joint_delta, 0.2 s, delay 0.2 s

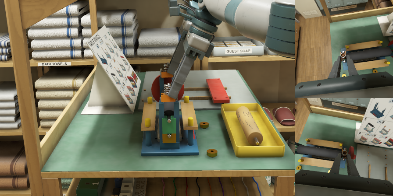R joints 93 30 -86 103 70 -85 68, 701 -111 182, 42 3 -91, 7 -100 0, 22. L joints 94 33 -88 107 70 -88 77, 686 138 182, 42 3 -91, 6 -100 0, 22. Torso joints 652. Base. Camera 639 1187 504, 11 -95 -31, -99 -10 -4

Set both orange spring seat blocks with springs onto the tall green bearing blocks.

R496501499502496502502479 L496500499502496502503479 B500500500
